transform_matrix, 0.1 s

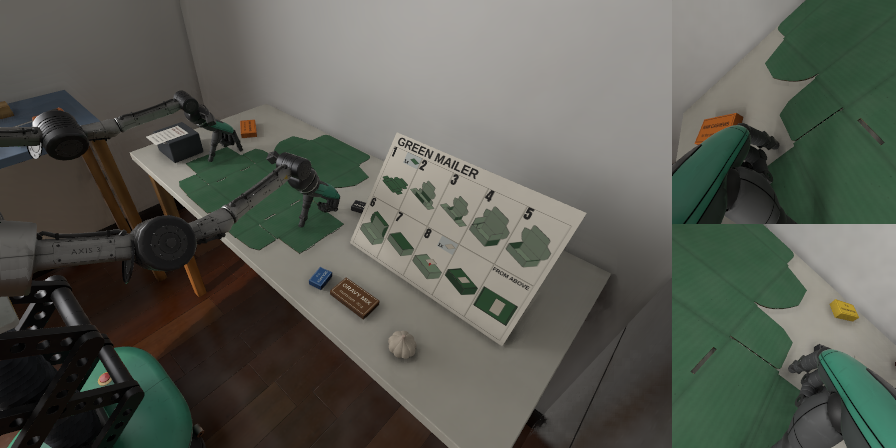R 723 -241 816, -11 1 -99, 99 -2 -11, 73, tips 15 -12 123, 15 108 123, 6 43 75, -10 40 67, -22 39 60. L 732 223 815, -10 1 -100, -100 1 10, 72, tips 15 12 123, 14 -107 123, 6 -43 75, -10 -40 66, -21 -39 60. Base. Camera 189 -817 1477, 54 52 -66, 69 -72 1
right matrix: 0.021 0.994 -0.106 0.723 1.000 -0.021 0.006 -0.241 0.004 -0.107 -0.994 0.816; gripper: 0.073; thumb: 0.015 -0.012 0.123; index: 0.015 0.108 0.123; middle: 0.006 0.043 0.075; ring: -0.010 0.040 0.067; little: -0.022 0.039 0.060
left matrix: -0.010 -0.995 -0.098 0.732 -1.000 0.010 0.006 0.223 -0.005 0.098 -0.995 0.815; gripper: 0.072; thumb: 0.015 0.012 0.123; index: 0.014 -0.107 0.123; middle: 0.006 -0.043 0.075; ring: -0.010 -0.040 0.066; little: -0.021 -0.039 0.060
base: 0.000 0.000 0.000

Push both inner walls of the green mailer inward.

right matrix: 0.021 0.993 -0.117 0.706 1.000 -0.021 0.006 -0.239 0.003 -0.117 -0.993 0.815; gripper: 0.071; index: 0.016 0.105 0.124; ring: -0.011 0.040 0.067; little: -0.021 0.039 0.060
left matrix: -0.010 -0.992 -0.122 0.712 -1.000 0.009 0.006 0.222 -0.005 0.122 -0.993 0.815; gripper: 0.071; index: 0.016 -0.106 0.124; ring: -0.011 -0.040 0.067; little: -0.021 -0.039 0.061
